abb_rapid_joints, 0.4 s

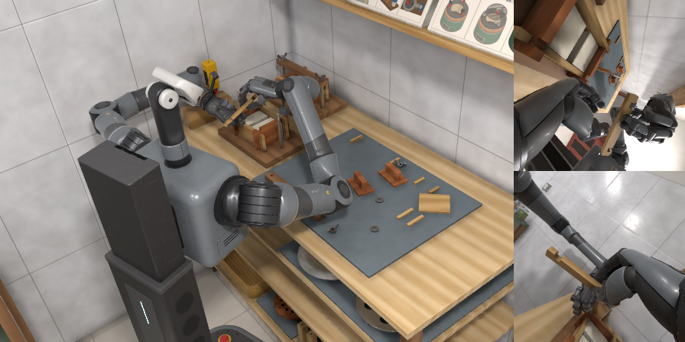R joints 55 16 -28 97 97 -64 -38, 503 181 230, -8 64 -77, -17 75 64, 7, tips 17 36 124, 25 59 124, 6 58 125, -14 43 56. L joints 34 81 -34 90 164 -81 63, 499 229 186, -37 -85 37, -32 49 81, 30, tips 16 -23 123, 26 -70 124, 6 -70 125, -13 -40 67. Torso joints 541. Base. Camera -652 -950 1163, 57 56 -60, 63 -77 -12
T_ROB_R: MoveAbsJ [54.9,16.1,-27.5,96.8,96.7,-64.1,-37.7], vmax, fine, tool0;
T_ROB_R: g_MoveTo 6.5;
T_ROB_R: Set_thumb [16.6,35.7,123.5];
T_ROB_R: Set_index [24.6,59.3,124.0];
T_ROB_R: Set_middle [5.6,58.2,124.8];
T_ROB_R: Set_ring [-13.6,42.9,56.2];
T_ROB_L: MoveAbsJ [34.3,80.6,-33.8,89.7,164.0,-81.4,62.7], vmax, fine, tool0;
T_ROB_L: g_MoveTo 30.1;
T_ROB_L: Set_thumb [16.4,-23.3,123.3];
T_ROB_L: Set_index [25.6,-69.6,124.4];
T_ROB_L: Set_middle [5.6,-70.3,124.6];
T_ROB_L: Set_ring [-13.1,-40.4,66.8];
Set_torso [540.7];
Set_base [0.0,0.0,0.0];

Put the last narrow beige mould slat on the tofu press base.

T_ROB_R: g_MoveTo 0.0;
T_ROB_R: Set_thumb [18.1,54.0,117.3];
T_ROB_R: Set_index [23.7,50.0,120.5];
T_ROB_R: Set_middle [5.6,48.7,120.0];
T_ROB_R: Set_ring [-13.4,42.4,56.6];
T_ROB_L: MoveAbsJ [5.1,67.8,-7.9,96.5,164.0,-78.4,78.7], vmax, fine, tool0;
T_ROB_L: g_MoveTo 29.8;
T_ROB_L: Set_thumb [16.7,-23.8,123.0];
T_ROB_L: Set_index [26.0,-69.0,124.4];
T_ROB_L: Set_ring [-13.3,-40.3,66.2];
